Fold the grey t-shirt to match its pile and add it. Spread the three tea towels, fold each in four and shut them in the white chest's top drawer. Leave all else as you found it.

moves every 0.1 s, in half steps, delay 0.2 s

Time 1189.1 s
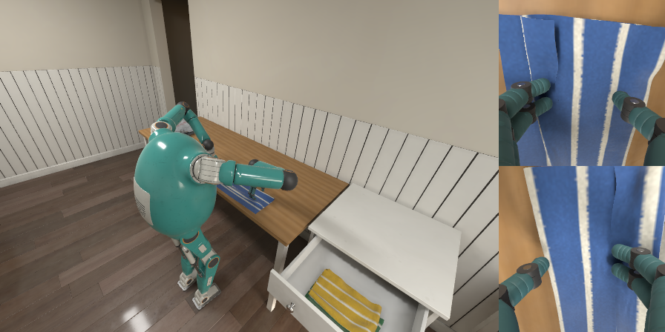C532 R524715509515598515432521430064t500457646i512539646m488539646e550636436 L447715564513598513569481570065t500543646i512459646m488461646e394610593

R501504501499500501500t500505500i500495500m500495500 L499508501500500500500t500495500i500505501m500505501
Rt500505500i500495500m500495500 L497508500t500495500i500505501m500505501
R501504501499500501500t500505500i500496500m500496500 L499508501t500495500i500504501m500504501
R500504500499500501500t500505500i500495500m500496500 L499508501500500500500t500495500i500504501m500504501
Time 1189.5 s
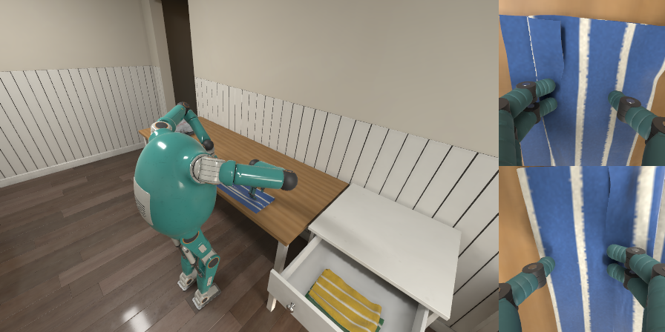C532 R524715509513598514432519430054t500463646i512534646m488534646e550636437 L447715564512598513569482570053t500536646i512465646m488466646e395611593

R500504500499500501500t500505500m500496501 L499510501t500495500i500505500m500504500
R501504501497500503500t500505500i500496501m500496501 L499510501500500500500t500495500m500504500
R501504501t500505500i500496500m500496500 L497510500499500501500t500495500i500504500m500504500
R503504500497500503500t500505500i500495500m500495500 Lt500495500i500504501m500504501
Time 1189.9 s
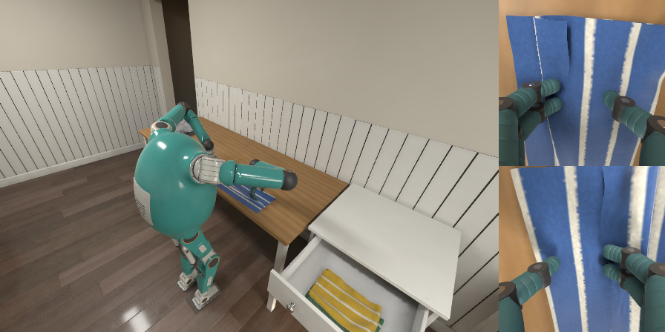C532 R524715508512599512431517429044t500469646i512529646m488530646e550636437 L447716564512599512569483571042t500530646i512470646m488472646e394611593

Rt500502500i500498500m500499500 L499508501499500501500t500497500i500503501
R501504501499500501500t500506498i500495499m500495499 Lt500499500i500499501m500499501
Rt500502500i500499500m500499500 Lt500495499i500502500m500502500
Rt500506498i500495499m500496499 Lt500499500i500501501m500500501
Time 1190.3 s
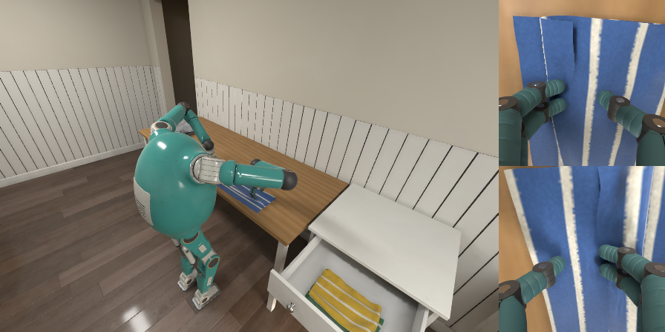C532 R524716508510599511431514429035t500474645i512526646m488526646e550636437 L446716563510599510569486571034t500526646i512474646m488476646e395611593

Rt500499501i500501501m500501501 Lt500497499i500501500m500502500
Ri500500501m500499501 Lt500502500i500501501m500499501
Rt500498501m500501501
R500504500496500501500m500499500 L500506503499502504500
R501506501493500504500m500499500 L500508503494504508500i500500501m500498501
R501508501491500508500 L501508504491502508500
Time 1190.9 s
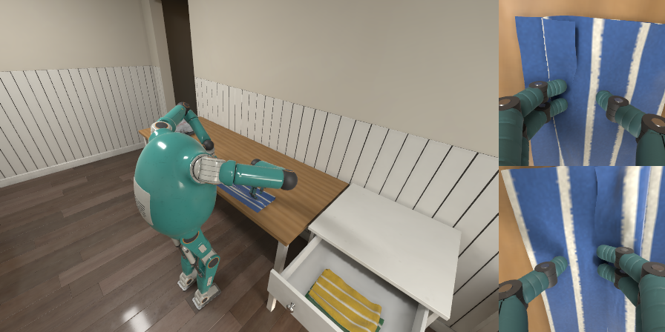C532 R524716508510599510431514429032t500475645i512524647m488525646e550636438 L446716563510599510569486571031t500525645i512476646m488477646e395611593

R503508503489500511500m500499501 L501508504490500510500i500500501m500497501
R503506503487500513500 L501508504489498511500m500496501
R504506501487500513500m500500501 L501506504487498513500
R501506501490500510500 L501506501491500508500i500499502m500496502
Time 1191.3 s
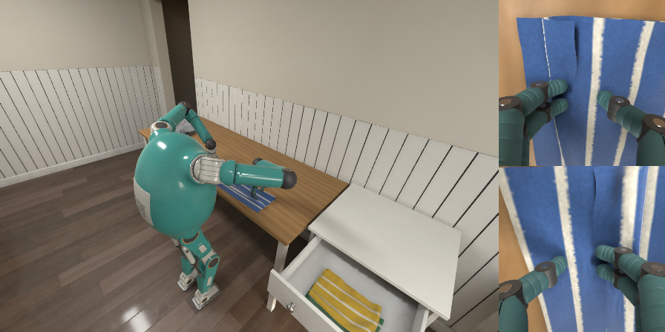C532 R524716508503600503430504428031t500475645i512523646m488523646e550636440 L446717563502600503570496571031t500525645i512477646m488478646e397610593

Rt500499500i500503500 Lm500495501
Rm500501500 Li500499501m500496501
L497506500500500500500t500501501i500498501m500496501
R499506499t500498500i500502500m500502500 Lm500496501
